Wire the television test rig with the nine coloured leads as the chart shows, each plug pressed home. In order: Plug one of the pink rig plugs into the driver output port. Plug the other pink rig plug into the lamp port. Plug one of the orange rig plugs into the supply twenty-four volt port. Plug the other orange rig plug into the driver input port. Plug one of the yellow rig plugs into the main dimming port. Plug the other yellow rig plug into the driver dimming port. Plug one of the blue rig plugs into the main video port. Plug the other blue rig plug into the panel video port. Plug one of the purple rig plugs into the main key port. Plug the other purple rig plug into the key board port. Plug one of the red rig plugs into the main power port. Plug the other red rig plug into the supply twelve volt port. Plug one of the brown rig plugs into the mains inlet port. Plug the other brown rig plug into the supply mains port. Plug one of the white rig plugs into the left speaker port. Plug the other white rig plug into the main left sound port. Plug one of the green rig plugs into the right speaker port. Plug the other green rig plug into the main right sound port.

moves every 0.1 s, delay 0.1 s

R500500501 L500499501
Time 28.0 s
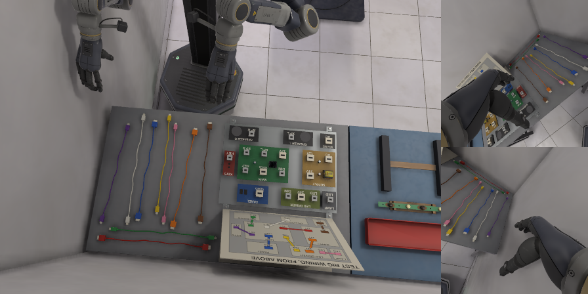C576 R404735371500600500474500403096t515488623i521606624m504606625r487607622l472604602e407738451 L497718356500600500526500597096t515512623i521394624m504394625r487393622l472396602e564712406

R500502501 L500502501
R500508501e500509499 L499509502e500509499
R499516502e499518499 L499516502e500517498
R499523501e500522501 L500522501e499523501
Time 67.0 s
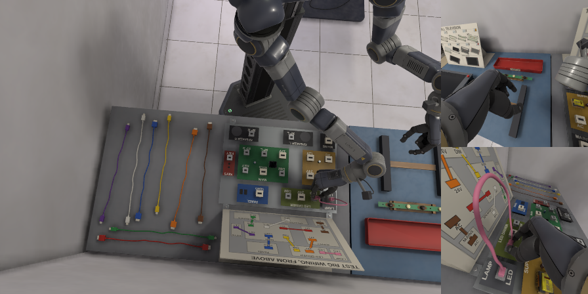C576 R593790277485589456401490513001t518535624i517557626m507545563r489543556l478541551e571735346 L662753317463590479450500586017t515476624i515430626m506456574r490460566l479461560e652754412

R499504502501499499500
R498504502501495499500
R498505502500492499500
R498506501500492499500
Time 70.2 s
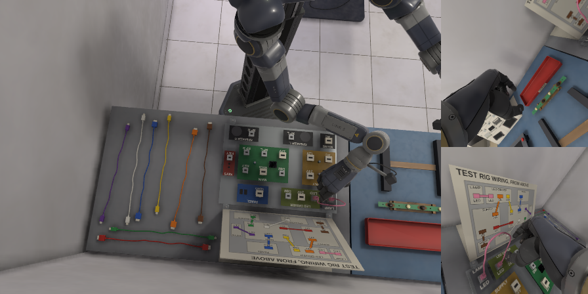C576 R593757274497594466419478446022t515521624i515574626m506543574r490540566l479539560e558747350 L679730286533593484530506595022t515479624i515427626m506456574r490460566l479461560e677721385

R499493496504484505500 L504491489500508490500e503486493
R499493496504484505500 L502494493499506494500
R499493496505484505500
R499493497504484506500
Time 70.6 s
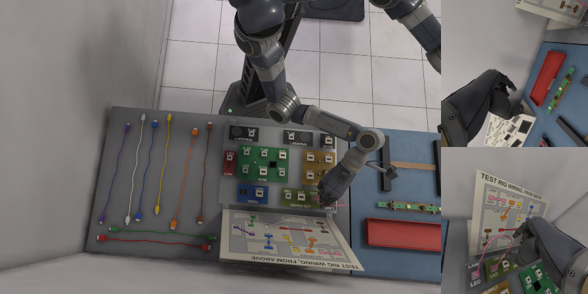C576 R592754272497596472437477426022t515521624i515574626m506543574r490540566l479539560e555748349 L682727280545587479543500590022t515479624i515427626m506456574r490460566l479461560e679715382

R499493496504483505500 L499499501
R499493496504483505500
R498492496504484505500
R499493497504484505500
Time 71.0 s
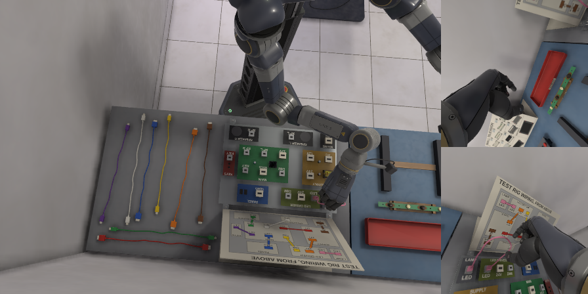C576 R592751270495597478460478411022t515521624i515573626m506543574r490540566l479539560e552748348 L682726280545587478543500590022t515479624i515427626m506456574r490460566l479461560e678715382

R499493496505484505500
R499493496505483505500 L499499501
R499493496504483505500
R499493496504484505500
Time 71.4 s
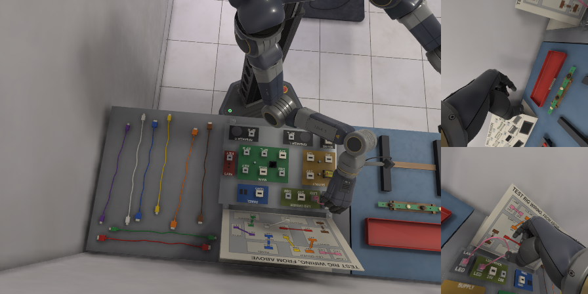C576 R592748269492598483486483403022t515521624i515573626m506543574r490540566l479539560e551748345 L682726280545587478543501590022t515479624i515427626m506456574r490460566l479461560e678716382

R499492497504484505500
R499493497504484505500
R499493496505483505500
R500493496505483505500
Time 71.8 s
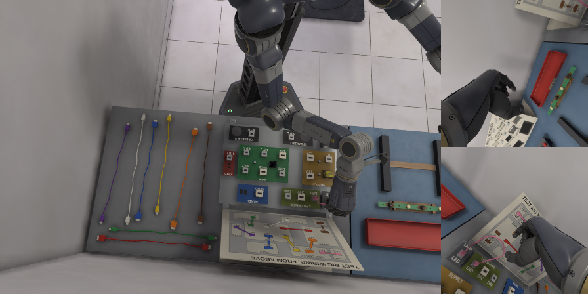C576 R592746267488598487512489401022t515521624i515573626m506543574r490540566l479539560e550746342 L682726280545587478543500590022t515479624i515427626m506456574r490460566l479461560e679715382

R500493497504484505500
R499494497504485504500
R499495498503489503500
R499496499502493502500
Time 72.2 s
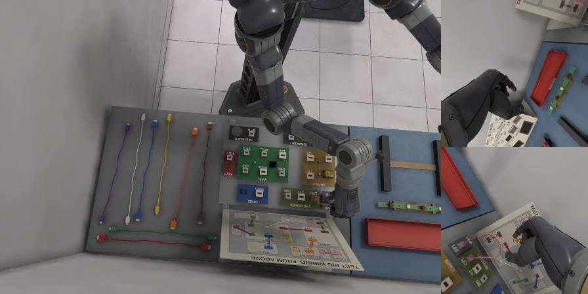C576 R592743265483598490537497407022t515521624i515573626m506543574r490540566l479539560e550743337 L682726280545587478543500590022t515479624i515427626m506456574r490460566l479461560e679715382

R499498500501496501500
hold
hold
hold
